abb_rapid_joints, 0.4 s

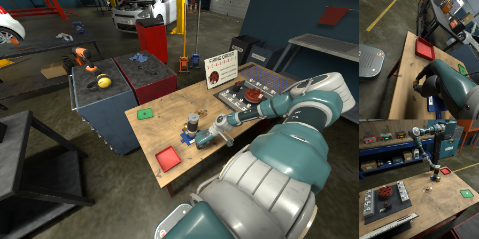R joints -18 94 -35 105 -33 26 74, 294 -358 888, -1 0 -100, 42 91 0, 2, tips 16 35 124, 17 57 126, 7 45 63, -10 43 56, -22 41 51. Torso joints 834. Base. Head -38 50. Camera 112 -54 1551, 51 -39 -77, -62 -79 0
MoveAbsJ [-18.2,94.2,-35.4,105.1,-33.0,26.4,73.9], vmax, fine, tool0;
g_MoveTo 1.7;
Set_thumb [15.6,34.7,123.9];
Set_index [16.5,57.4,125.7];
Set_middle [6.8,45.4,62.8];
Set_ring [-10.4,42.8,55.8];
Set_little [-21.8,41.3,50.9];
Set_torso [834.5];
Set_base [0.0,0.0,0.0];
Set_head [-38.0,50.1];

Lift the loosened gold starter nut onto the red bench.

MoveAbsJ [-18.5,87.6,-33.7,101.1,-42.2,27.8,78.9], vmax, fine, tool0;
g_MoveTo 0.0;
Set_thumb [17.6,47.8,119.9];
Set_index [18.5,43.4,120.6];
Set_middle [6.8,44.9,63.0];
Set_ring [-9.8,43.2,55.6];
Set_little [-21.4,41.3,50.9];
Set_head [-37.9,50.0];
